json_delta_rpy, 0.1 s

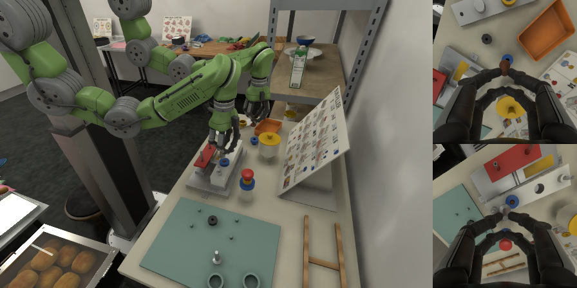R 494 -13 182, 0 -1 -100, 40 92 -1, 6, tips 18 -10 146, 18 13 147, -18 5 144, -18 -7 144. L 540 252 150, -1 -1 -100, 83 56 -1, 7, tips 18 11 146, 18 -12 146, -18 -4 144, -18 7 144. Camera 682 -530 633, -31 72 -62, 93 35 -5

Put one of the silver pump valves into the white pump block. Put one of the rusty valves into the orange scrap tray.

{"right": {"position": {"x": 0.0, "y": 24.1, "z": -3.9}, "rotation": {"roll": -0.2, "pitch": 0.1, "yaw": -1.5}, "grip": 0.00}, "left": {"position": {"x": 7.7, "y": 24.1, "z": -10.5}, "rotation": {"roll": 0.0, "pitch": 0.1, "yaw": 4.2}, "grip": 0.00}}
